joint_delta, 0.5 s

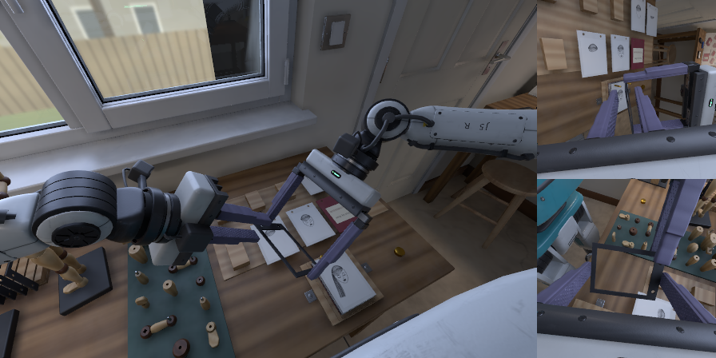R joints 86 74 -93 123 -57 62 -65, 327 -151 194, -15 65 -74, 97 23 0, 123. L joints 82 32 -88 121 79 -43 -80, 366 -101 217, 7 -74 -67, 15 -65 74, 30. Torso joints 379. Base. Camera 145 -31 571, 66 -27 -70, -38 -92 0

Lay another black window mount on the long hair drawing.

R511526460553313578648496 L547629531590523464611500 B500500500
